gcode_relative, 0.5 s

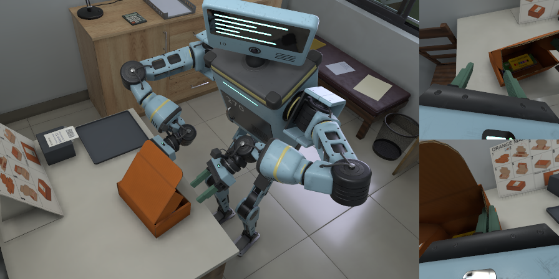R 539 -101 128, 99 -6 -12, -7 -100 -5, 2. L 492 156 190, 77 -22 -60, -45 -86 -26, 68. Base. Camera 955 610 1081, -52 -48 -71, -73 68 8

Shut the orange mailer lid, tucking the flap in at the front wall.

T1 G91 G1 X-5.0 Y-0.6 Z-8.0 A0.1 B-5.1 C-0.1 S0.4
T2 G91 G1 X20.5 Y3.7 Z27.1 A13.9 B20.4 C-20.7 S67.8
